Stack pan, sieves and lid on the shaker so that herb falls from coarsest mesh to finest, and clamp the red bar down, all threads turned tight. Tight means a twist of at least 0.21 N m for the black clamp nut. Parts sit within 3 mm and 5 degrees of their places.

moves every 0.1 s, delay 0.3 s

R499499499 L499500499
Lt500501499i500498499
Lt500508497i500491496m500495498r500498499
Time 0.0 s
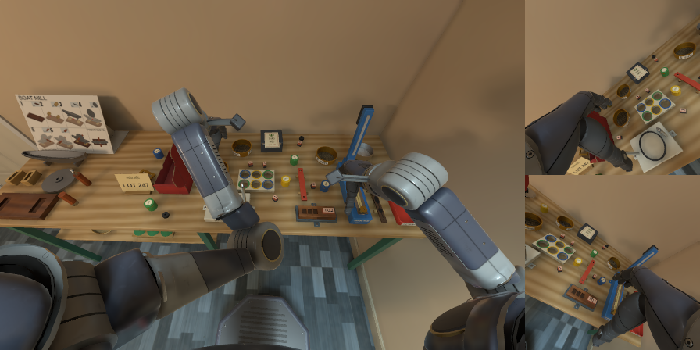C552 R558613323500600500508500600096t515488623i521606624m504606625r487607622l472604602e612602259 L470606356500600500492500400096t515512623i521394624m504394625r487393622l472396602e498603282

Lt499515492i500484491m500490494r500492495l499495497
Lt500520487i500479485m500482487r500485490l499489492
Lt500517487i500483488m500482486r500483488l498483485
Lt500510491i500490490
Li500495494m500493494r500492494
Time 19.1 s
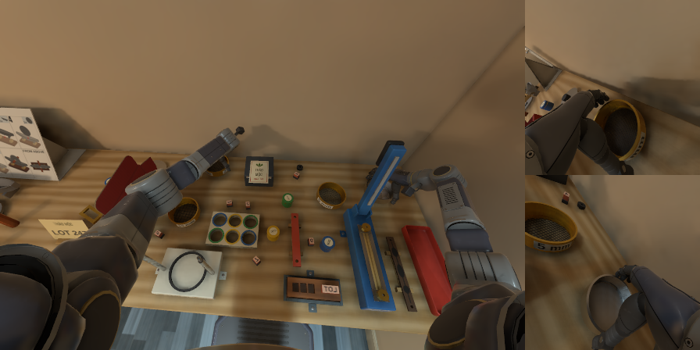C552 R623669359500600500457500590096t515482619i521616618m504617619r487618615l472614595e606604267 L451669396500600500582500443096t515522617i521382617m504382618r488382615l472385594e440597310

L499499498
hold
hold
Rt500505503i500493504m500495503r500494504l500496503 Lt500495503i500507504m500505503r500506504l500505504
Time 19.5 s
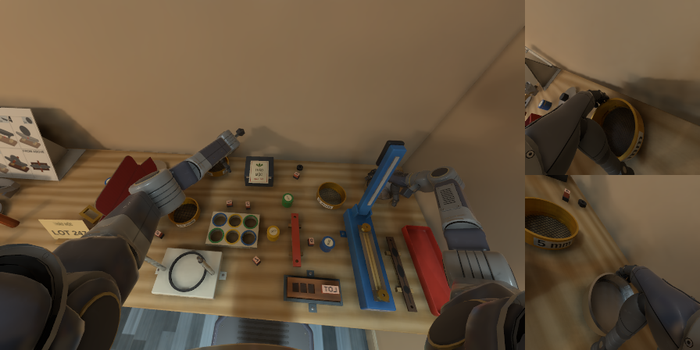C552 R623671359500600500457500590096t515476616i521618617m504618619r487619615l472615594e605605268 L451671396500600500582500443096t515524617i521382617m504382618r488382615l472385594e442597311

hold
Ri500494503m500495503r500494503l500496504 Li500506504m500505503r500506503l500505504
Ri500500499m500495503r500494503l500494505 Lt500498501i500501500m500504503r500506503l500504503
Rt500501501m500495503r500494503 Lm500504503r500506503l500505503
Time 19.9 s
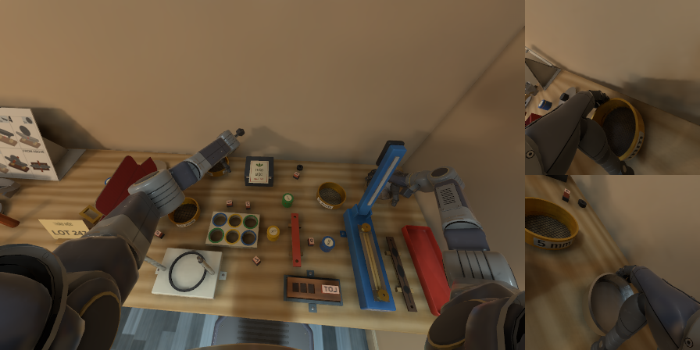C552 R623671359500600500457500590096t515478618i521615619m504616620r487616617l472613596e605605268 L451671396500600500582500443096t515521618i521386619m504385620r488385617l472388597e441597310

Rt500501501i500502499m500495503 Lt500503498m500505503l500507504
Rt500497498i500503499m500495502r500495501l500494503 Lm500505502r500505501
Rt500503501i500501500m500499500r500499500l500499501 Li500498499m500506501r500505500l500501501
Rt500512504i500496502m500498500r500501500 Lt500494502i500501500m500502500r500501500
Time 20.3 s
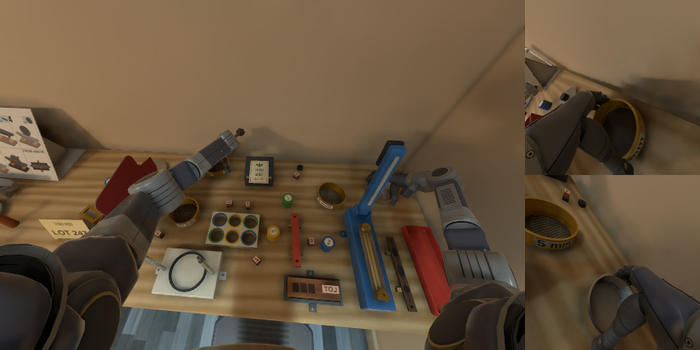C552 R623671359500600500457500590096t515481620i521613619m504610624r487608621l472607601e605605268 L451671396500600500582500443096t515519620i521389621m504390624r488392621l472394601e441597310

Rt500524505i500490503m500495500r500502500 Lt500482505i500506502m500503500r500498500
Rt500529505i500487504m500491501 Lt500472507i500512504m500505501
Rt500524503m500488501l500499500 Lt500475505i500512504m500510501
Rt500522503i499487504m501484502r500498500l500499501 Li500512504m500515502r500501500
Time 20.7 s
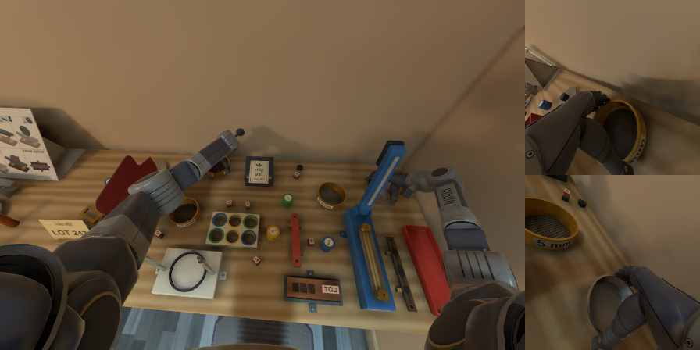C552 R623671359500600500457500590096t515486621i521612620m504608624r487607621l471605602e605605268 L451671396500600500582500443096t515519619i521388620m504394625r488396622l472396603e442597310

Li499513504
R499495499 L499495499e499495503
R499486499500500500500r500496501 L499486499m501515502r500501500
R499472499 L499472499
R499458499e512491493 L499457499
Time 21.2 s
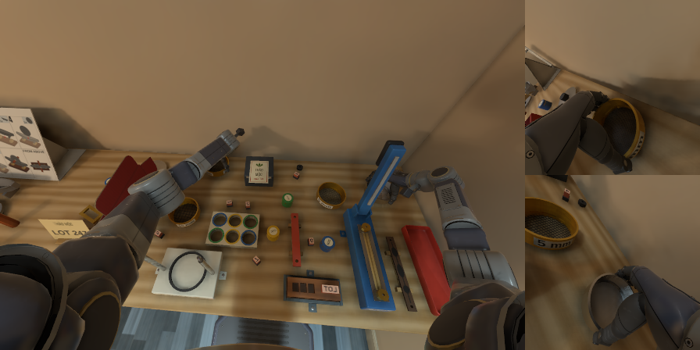C552 R623671359500600500457500590096t516490623i521611620m504610624r487606621l471604602e605605268 L451671396500600500582500443096t515512622i521391621m504392625r488395621l472397603e441597311

R499449498t497522502i499486504m501483502e514487494 L499448498
R499445498e513485497 L500445496
R499445499t496521502r501496501e513482500 L501449495500503500500
R499445500 L501457494500509500500
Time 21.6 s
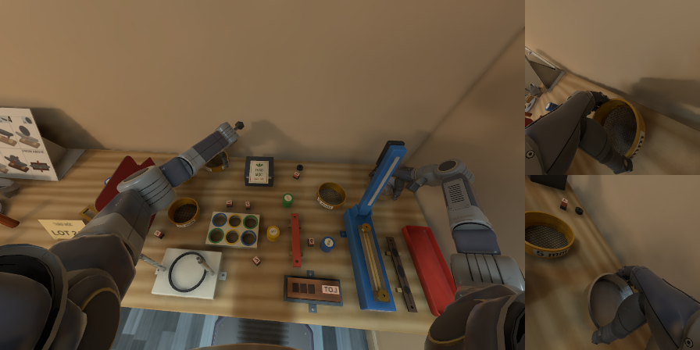C553 R623660359500600500457500590096t517490623i521611620m504610624r487606621l471604602e608603265 L451660395500600500582500443096t515513622i521391622m504392625r488395621l472397603e435594311

R498444500 L501465492499514500500t498479503m501516501r500505501
R499443499t495521502m501482502 L502470490499517500500
R499444499e511474507 L502472489500519500500e478493493
R499444499e510472508 L503472488500519500500r500502501e478492493
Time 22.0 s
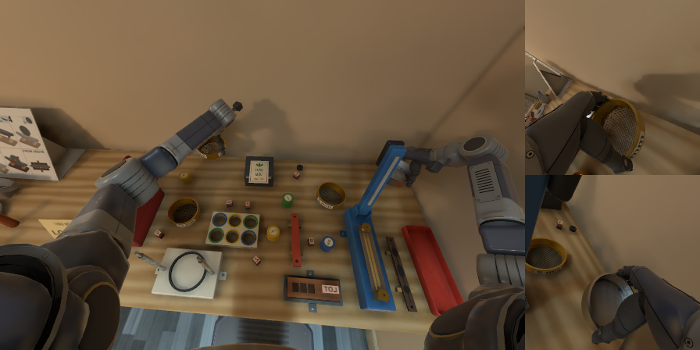C552 R623637359500600500457500590096t517490623i521612620m504610624r487606621l471604602e614596264 L452638394500600501579501438096t516512622i521391622m504392625r488395621l472397603e427589311

R499444499e508471510 L503472488500519499500e481493493
R499444499t495520502e506470511 L503472488500519499500e483494493
R499445499e505468512 L503472488500518500500t497480503r501505501e484492494
R498445499e503467513 L503472488500518500500
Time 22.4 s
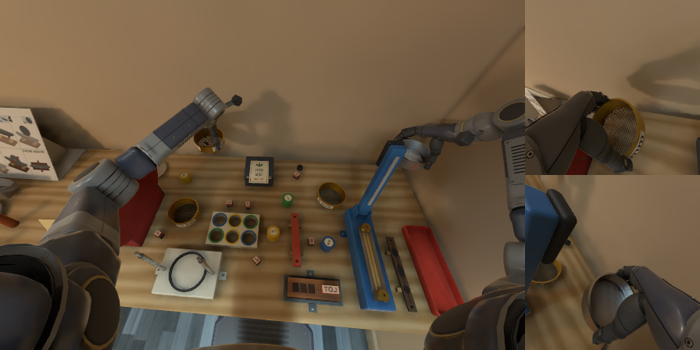C552 R623613359500600500458500591096t516490623i521612620m504611624r487606621l471604602e619585266 L453626390499600500559501419096t515512622i521391622m504392625r487396622l472397603e418586308

R491449499500502500500e501471512 L503472488500519500500
R481456499500506500500e500479507 L503472488500519499500
R471469499500511500500e500489503 L503472488500518499500
R461481500500515500500e500495501 L503472489500518500500t497481503m501516502
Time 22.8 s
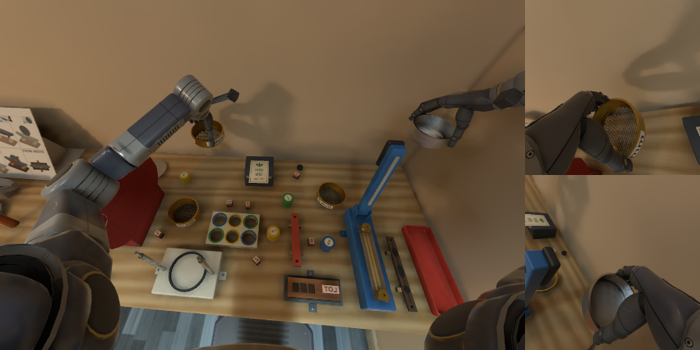C553 R623589359500600500457500590096t515490623i521612620m504610624r487606621l471604602e622572270 L455614385500600500534500406096t515513622i521391622m504392625r488396622l472397603e410583305

R456489500500517500500 L503472489500519500500
R453492500500518500500t496519502i499485504m502481502r501495502 L503472488500519500500
R452493500500519500500 L502472488500518500500
R452493500500519500500 L503472488499518500500t496481502
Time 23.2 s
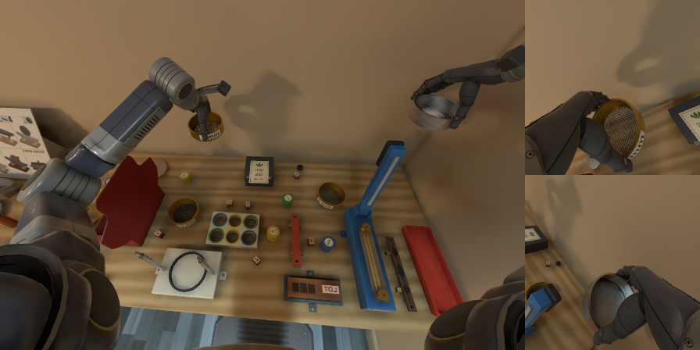C552 R611575359500600500472500596096t514490623i521612620m504610624r487606621l471604602e622566271 L457602381500600500506500400096t515513622i521391622m504392625r488396622l472397603e405579303

R452493500500518501500e490488519 L503472488500519500500
R452493500500518501500e486483524 L503472488500519499500
R455496499500519500500t498518502e482484527 L503473488500518499500t496483502i500515504m502519502
R460501499500519500500e481488526 L503474489500517500500
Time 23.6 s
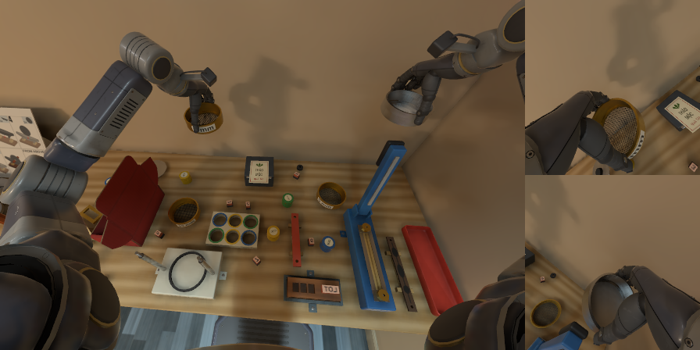C552 R591572360501600500499500600096t514490623i522611620m504610624r488606622l471604602e620564276 L458590376500600500478500402096t515513622i521391621m504391625r488395622l472397603e402575302

R468515500500514500500e485498519 L503477490500515500500
R479534499500507500500 L503483492500511500500
R489547499500502501500 L503489495500506500500
R496552499e502531493
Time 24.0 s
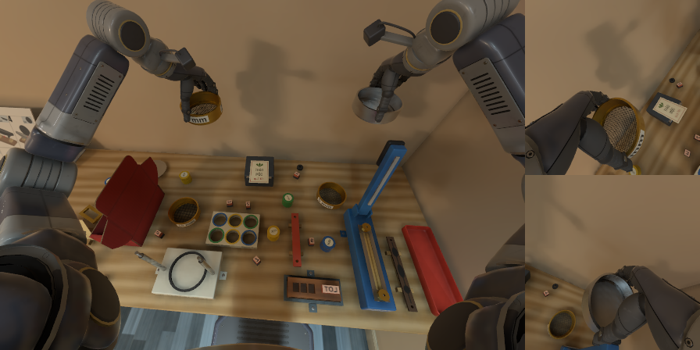C552 R572571360500600500527500596096t514490623i522611620m504610624r488606622l471604602e614558286 L460578371500600500452500412096t515513622i521390621m504391625r488395621l472397603e401570302

R500554498e502531490
R501553498e501531489 L500500498500500500500i499516504r500507502
R500553498e500530489
R500553498t498518502i498485504m500481502e498529489 L499499499
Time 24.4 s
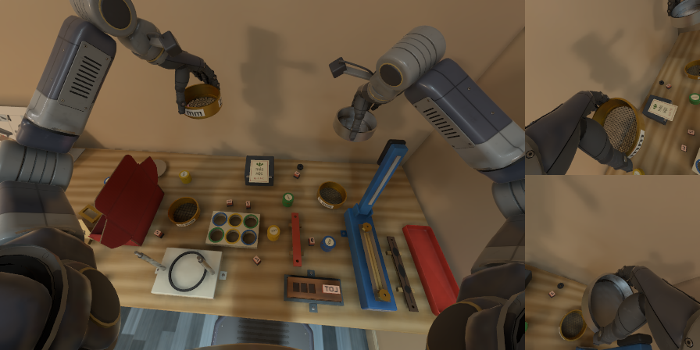C553 R565589361500600500533500595096t515489623i522611620m504610624r488606622l471604602e612567287 L461573369500600500443500418096t515513622i522390621m504391625r488395621l472397603e402567303

R499552498e497526490
R500550499e496524490
R501542499e496520492
R500530498e496514495
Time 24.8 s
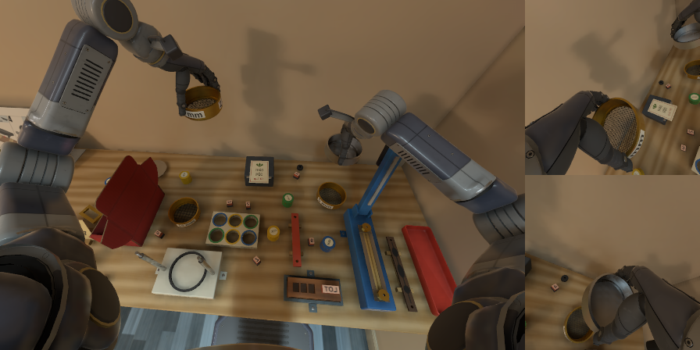C552 R565614361500600500532500595096t515489623i522611620m504610624r488606622l471604602e612581282 L461574369500600500443500418096t515513622i521390621m504391625r488395622l472397603e401568303

R500516498
R501505499
R500500499i498484505m501480503
hold
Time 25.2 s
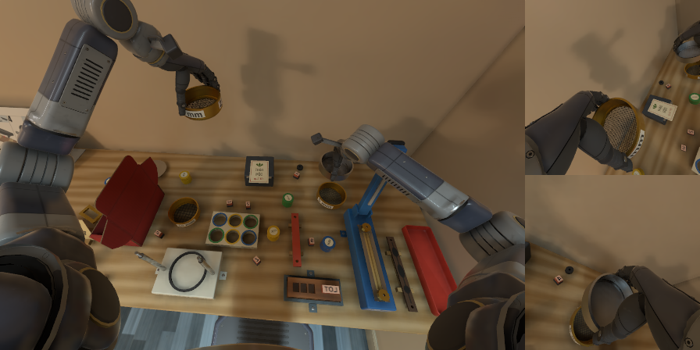C553 R565632361500600500532500595096t515489623i521611620m504610624r487606622l471604602e611589278 L461574369500600500443500418096t515513622i521390621m504391625r488395622l472397603e401568303

hold
Lt497482502i498516504r500506502 B497502504
B490509515
B479518531
R496496496501501499500 B468526546
